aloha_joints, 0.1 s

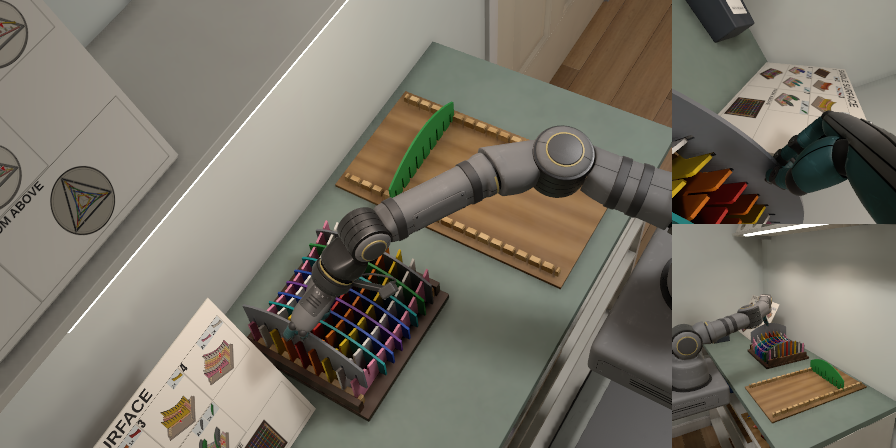R joints 1 78 83 61 -73 43 -30, 563 403 167, 32 6 -95, 13 99 11, 0, tips 12 32 104, 18 43 106, 3 46 105. Torso joints 582. Base. Camera 9 821 1453, 40 -39 -83, -82 -55 -14
[0.009, 1.370, 1.450, 1.065, -1.279, 0.755, -0.516, 0.00, 0.012, 0.032, 0.104, 0.018, 0.043, 0.106, 0.003, 0.046, 0.105, 0.582, 0.000, 0.000, 0.000]

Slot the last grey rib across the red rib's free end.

[0.012, 1.377, 1.443, 1.071, -1.283, 0.743, -0.514, 0.01, 0.016, 0.044, 0.100, 0.017, 0.039, 0.103, 0.004, 0.044, 0.104, 0.582, 0.000, 0.000, 0.000]
